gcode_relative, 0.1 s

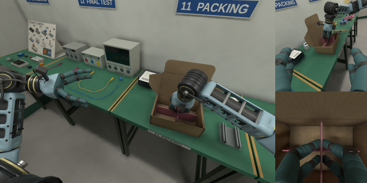R 528 -42 84, 37 1 -93, 3 -100 1, 0, tips 19 -5 130, 19 7 130, -19 6 130, -19 -6 130. L 380 312 230, 45 -86 -22, -88 -38 -30, 112, tips 19 66 131, 19 -66 131, -19 -66 131, -19 66 131. Base. Camera 132 28 504, 70 23 -67, 32 -95 0

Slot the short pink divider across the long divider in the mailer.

G4 P0
